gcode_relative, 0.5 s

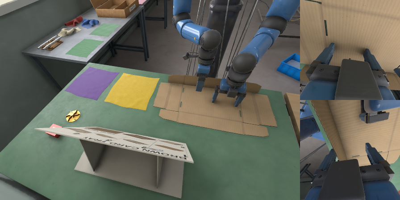R 340 -62 65, 0 0 -100, 100 2 0, 94. L 395 72 15, 1 0 -100, 1 -100 0, 94. Base. Camera 911 -94 578, -59 -27 -76, -32 94 -9

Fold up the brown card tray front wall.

T1 G91 G1 X3.2 Y0.6 Z-0.4 A0.0 B-0.2 C0.5 S94.0
T2 G91 G1 X0.0 Y0.0 Z0.0 A0.0 B0.0 C0.0 S94.0
